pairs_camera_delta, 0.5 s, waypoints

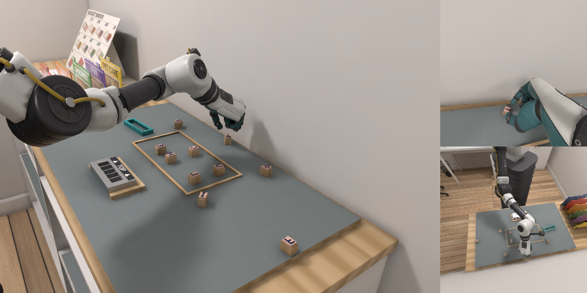R 17 -57 940, -7 61 79, 99 -4 12, 9, tips 15 29 123, 15 64 124, 6 44 74, -10 40 66, -22 39 59. Base. Camera 440, 2 -89 -45

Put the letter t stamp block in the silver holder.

position x=+5 y=+10 z=+12 rotation rx=+0.0 ry=+0.0 rz=-0.1 grip=+6 thumb thumb_x=+0 thumb_y=-5 thumb_z=+1 index index_x=-1 index_y=+4 index_z=+1 middle middle_x=+0 middle_y=+0 middle_z=+0 ring ring_x=+0 ring_y=+0 ring_z=+0 little little_x=+0 little_y=+0 little_z=+0 | base forward=+0 left=+0 turn_left=+0.0
